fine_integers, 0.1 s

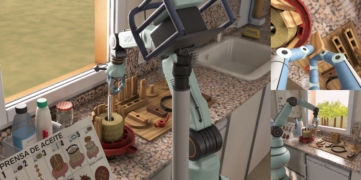R 534 -136 216, 9 7 -99, 40 -92 -3, 7, tips 0 -14 144, -6 5 140, -14 2 144. Base. Camera -557 1100 1060, 55 -71 -45, -78 -63 4
53369,-13584,21617,-30223,-6264,-1583,740,0,-1391,14419,-554,458,14013,-1389,183,14392,0,0,0

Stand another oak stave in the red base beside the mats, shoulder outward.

51437,-11195,21840,-29608,-8451,-1655,2632,-100,1201,12688,-2516,-1428,11585,1907,-1126,11823,-4,-3,0
